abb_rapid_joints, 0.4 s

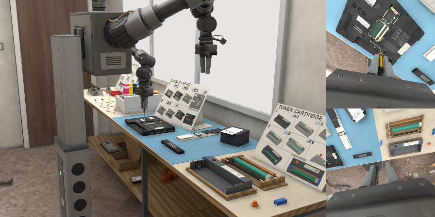R joints 128 40 -124 123 -69 20 -12, 449 -291 1242, 0 0 -100, -1 -100 0, 30. L joints 75 42 -109 112 -67 -21 0, 410 280 953, 0 0 -100, 38 -92 0, 14. Torso joints 931. Base. Camera -498 -1609 1457, 47 85 -24, 88 -48 0
T_ROB_R: MoveAbsJ [128.2,40.1,-123.6,122.9,-68.6,19.9,-11.7], vmax, fine, tool0;
T_ROB_R: g_MoveTo 29.9;
T_ROB_L: MoveAbsJ [75.0,41.8,-108.5,112.2,-67.2,-20.8,0.5], vmax, fine, tool0;
T_ROB_L: g_MoveTo 13.6;
Set_torso [931.1];
Set_base [0.0,0.0,0.0];

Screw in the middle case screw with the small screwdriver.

T_ROB_R: MoveAbsJ [128.2,40.0,-123.6,122.8,-68.6,19.9,-11.7], vmax, fine, tool0;
T_ROB_L: MoveAbsJ [74.9,41.8,-108.6,112.9,-67.3,-21.8,-5.3], vmax, fine, tool0;
T_ROB_L: g_MoveTo 0.0;
